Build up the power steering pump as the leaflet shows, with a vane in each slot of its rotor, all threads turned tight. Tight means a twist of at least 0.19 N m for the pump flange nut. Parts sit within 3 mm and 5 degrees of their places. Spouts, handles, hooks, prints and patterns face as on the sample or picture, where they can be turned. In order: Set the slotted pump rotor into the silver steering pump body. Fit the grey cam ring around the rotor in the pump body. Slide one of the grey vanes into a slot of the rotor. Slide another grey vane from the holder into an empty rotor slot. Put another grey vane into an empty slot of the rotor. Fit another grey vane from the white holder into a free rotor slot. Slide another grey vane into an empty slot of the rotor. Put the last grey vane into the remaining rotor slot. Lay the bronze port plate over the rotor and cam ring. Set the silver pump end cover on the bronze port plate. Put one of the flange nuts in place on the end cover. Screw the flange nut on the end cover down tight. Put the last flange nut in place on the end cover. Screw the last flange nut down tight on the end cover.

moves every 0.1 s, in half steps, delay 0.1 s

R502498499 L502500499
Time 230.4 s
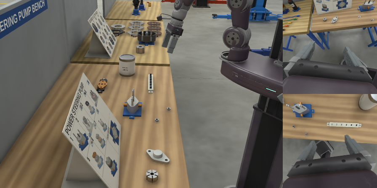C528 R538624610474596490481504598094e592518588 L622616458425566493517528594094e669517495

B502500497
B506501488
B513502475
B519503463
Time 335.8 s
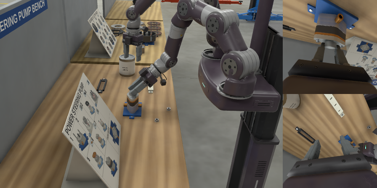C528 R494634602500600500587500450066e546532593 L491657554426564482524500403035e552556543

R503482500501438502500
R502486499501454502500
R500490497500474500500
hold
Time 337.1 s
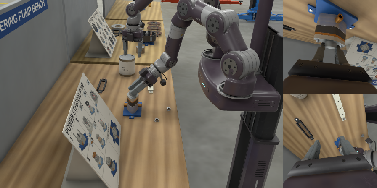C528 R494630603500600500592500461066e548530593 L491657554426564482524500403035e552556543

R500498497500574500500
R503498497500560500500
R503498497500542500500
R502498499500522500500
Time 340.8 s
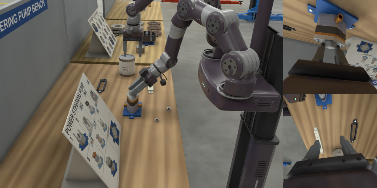C528 R494630603500600500400500497066e548531592 L491657554426564482524500403035e552556543

L502498499500500500500
hold
R502498499
hold
L503498497500500500511
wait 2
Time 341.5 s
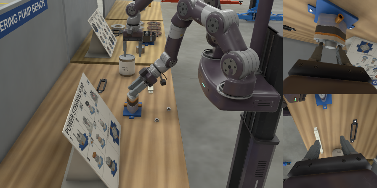C528 R494630603500600500400500496066e548531593 L491657555426565482523500403046e552556543

L500492497
L500482497
L504474479
L506470451500502500500
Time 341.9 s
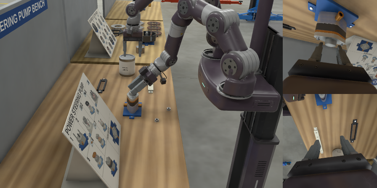C528 R493630603500600500400500496066e548531593 L491654554426565482523500403046e552555542

L509474423500508500500
L510484404500514500500
L512492397500518500500
L512494397500518500500
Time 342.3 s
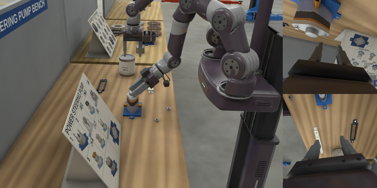C528 R494630603500600500400500496066e548531593 L493650537425565488515500401046e552547532

L512492397500518500500
L513492399498518501500
L513492399498520501500
L512492400500520500500
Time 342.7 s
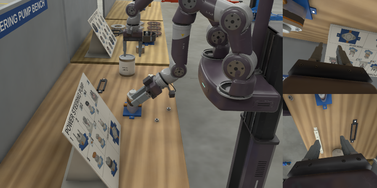C528 R493630603500600500400500496066e548531593 L495649514424565499501500400046e548543514

L513494402500518500500
L513494402501518502500
L511492406501518502500
L512492410500514500500
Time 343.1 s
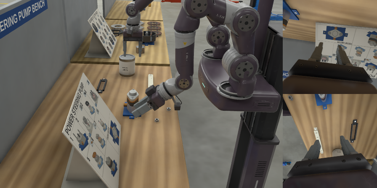C528 R494630603500600500400500496066e548531593 L497647493424564511486501401046e546541490

L509494428498508501500
L508496452498504501500
L504498476
L501498492
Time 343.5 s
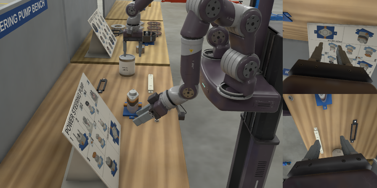C528 R494630602500600500400500496066e548531593 L499646479425564516480500402046e549541473

hold
hold
hold
hold
R508504488500498500500
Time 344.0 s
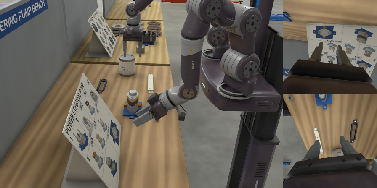C528 R493630603500600500400500496066e548531593 L499646478425564515480500402046e549541472

R513510474500492500500
R517516461500476500500
R521520450500456500500
R522520448500444500500
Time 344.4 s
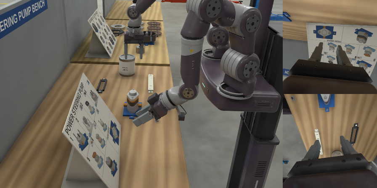C528 R496633597500600500401500487066e548530590 L499646478425564515480500402046e549541472

R524520450500440500466
R522520451498438501500
R521520452498438501500
R521520452500436500500
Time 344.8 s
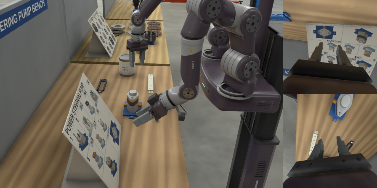C528 R501638585500600500420500440032e549531584 L499646478425564515480500402046e549541472

R521520452500436500500
R522520451500438500500
R522518451500438500500
R521518452500438500500
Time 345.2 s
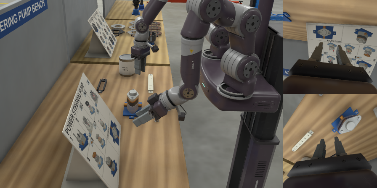C528 R504642575500600501452500412032e549531580 L499646478425564515480500402046e549541472

R522520454499438498500
R522520454499438498500
R522520454500438500500
R522520451498436501500
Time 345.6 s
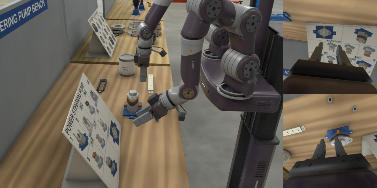C528 R508647565500600501498501400032e548533574 L499646478425564515480500402046e549541472

R522520451498436501500
R521518452500438500500
R521518452500438500500
R521520452498438501500
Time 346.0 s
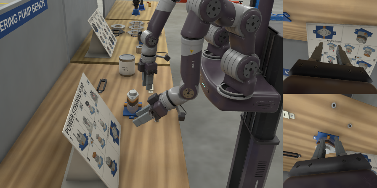C528 R513652554500600501545501411032e548536567 L499646478425564515480500402046e549541472

R522520454497438500500
R522520454500438500500
R522520454500438500500
R524522447500438500500
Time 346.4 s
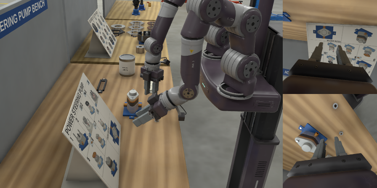C528 R517657543500600501582500442032e548539559 L499646478425564515480500402046e549541472

R526528443500442500500
R522538448497464500500
R518548459497484500500
R511542478
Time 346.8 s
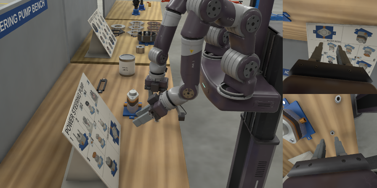C528 R521663531500600501598500479032e548544550 L499647478425564515480500402046e549541472

R505530496
R503514503
R503502503
hold
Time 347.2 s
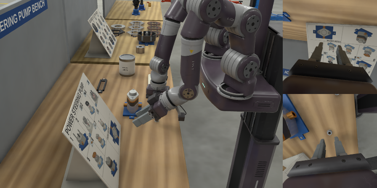C528 R523671528500600500598500481032e546550546 L499647478425564515480500402046e549541472

hold
hold
hold
R501500504
hold
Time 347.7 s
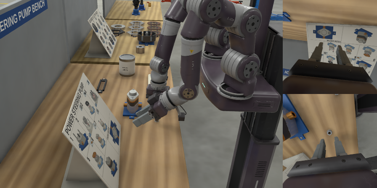C528 R523671528500600500598500481032e546550547 L499647478425564515480500402046e549541472

R501498504
hold
hold
hold
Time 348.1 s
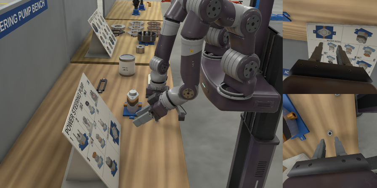C528 R522671529500600500598500480032e545550547 L499647478425564515480500402046e549541472

R504508505
R506520508
R506536508
R506544508
R505538506
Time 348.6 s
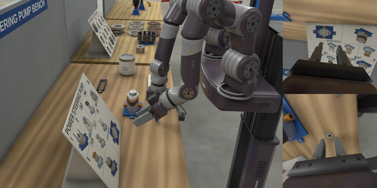C528 R523677530500600500598500480032e543555545 L499647478425564515480500402046e549541472

R503524503
R503510500
hold
R503498503
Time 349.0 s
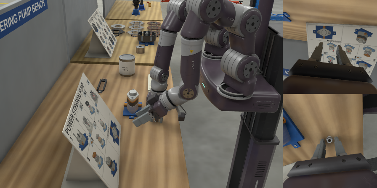C528 R523682530500600500598500480032e542558544 L499647478425564515480500402046e549541472

R503498503500498500468
hold
hold
hold
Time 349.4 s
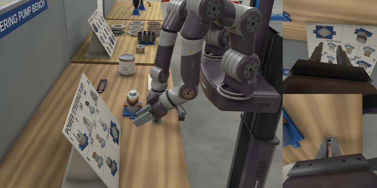C528 R524681530500600500598500481015e542558544 L499647478425564515480500402046e549541472

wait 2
R501486502
R498470504500498500500
R483460511500484500500
R467454519501466502500
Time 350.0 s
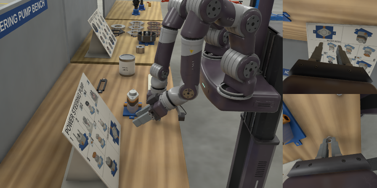C528 R523677531500600500599500484015e543556545 L499647478425564515480500402046e549541472

R461452524501450502500
R460454527501440502500
R461456524501438502500
R461456524500438500500
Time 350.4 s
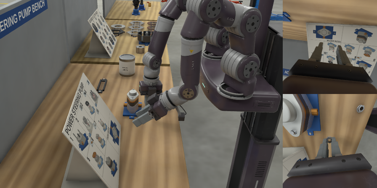C528 R514667535500600500597500523015e542549552 L499647478425564515480500402046e549541472

R461454524500436500500
R459454526501436502500
R458456524501436502500
R461460524501438502500
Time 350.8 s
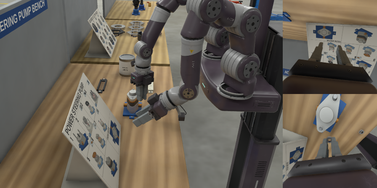C528 R504658540500600500575500566015e541544558 L499647478425564515480500402046e549541472

R462474523501456502500
R465492521501474502500
R479510512501488502500
R495520507500496500500
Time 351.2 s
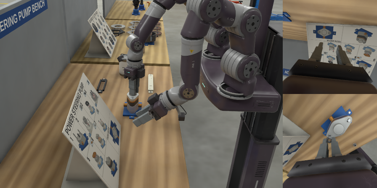C528 R496654545500600500553500585015e539544562 L499646478425564515480500402046e549541472

R503514503
hold
hold
R503498500
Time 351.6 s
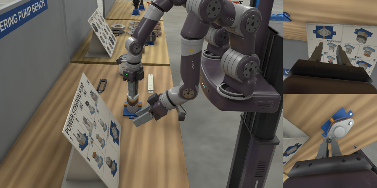C528 R496657545500600500552500585015e538546562 L499646478425564515480500402046e549541472

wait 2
R501500502
R504506502
R506508501
R503510500500500500500
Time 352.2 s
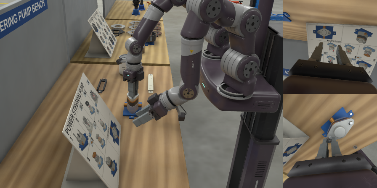C528 R496657545500600500552500585015e537546562 L499647478425564515480500402046e549541472

R501508502
R501498502
hold
hold
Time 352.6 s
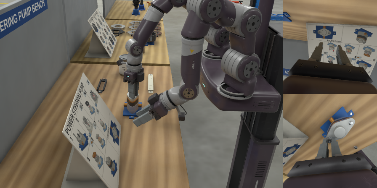C528 R496658545500600500552500585015e537547561 L499646478425564515480500402046e549541472

hold
hold
hold
R500498500499546498500
R497498497499592498500
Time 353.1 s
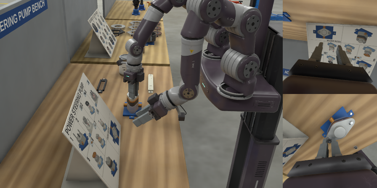C528 R496658545500600500556500583015e537547561 L499646478425564515480500402046e549541472

R497498497499608498500
R496498498499610498500
R494498499498610501500
R494498499498610501500
